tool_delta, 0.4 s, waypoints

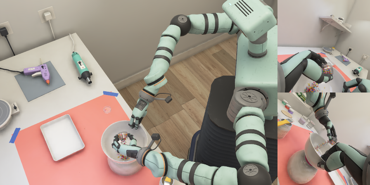R -16 1041 643, -18 95 -25, -57 -31 -77, 0, tips 12 31 104, 17 42 105, 4 44 104. L -63 987 563, -22 41 88, 97 0 24, 30, tips 13 -17 105, 18 -61 105, 3 -59 106. Camera 1192, 0 79 62, 100 1 0

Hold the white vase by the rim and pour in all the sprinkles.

R500500500t501510496i499491497m500499500 L498497496480528503485t501487498i499508498m500505499
